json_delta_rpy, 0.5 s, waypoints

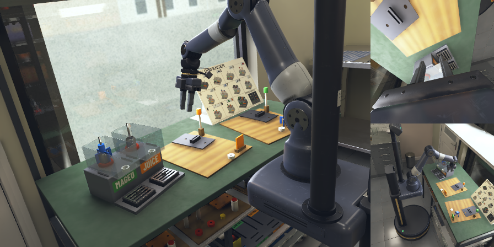R 571 39 238, 2 28 -96, -100 6 0, 37. Base. Camera -348 718 620, 75 -55 -37, -62 -77 -13

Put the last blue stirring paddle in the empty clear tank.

{"arm": {"position": {"x": -27.9, "y": -123.0, "z": -16.0}, "rotation": {"roll": -1.5, "pitch": 0.1, "yaw": -0.8}}, "base": {"forward": 0.0, "left": 0.1, "turn_left": 0.0}}
